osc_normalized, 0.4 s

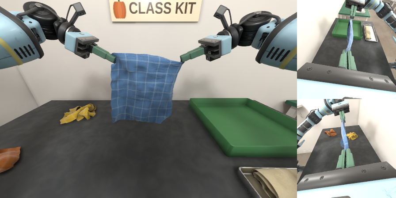R 650 -128 325, 6 92 -39, 99 0 15, 2. L 653 135 323, 8 -87 -49, -99 -1 -15, 2. Base. Head 0 26. Camera 264 0 347, 90 0 -44, 0 -100 0

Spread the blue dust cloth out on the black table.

[0.316, -0.022, -0.137, -0.152, -0.344, -0.033, 0.90, 0.311, 0.026, -0.140, 0.007, -0.346, 0.004, 0.98, 0.000, 0.000, 0.000, 0.000, 0.000]
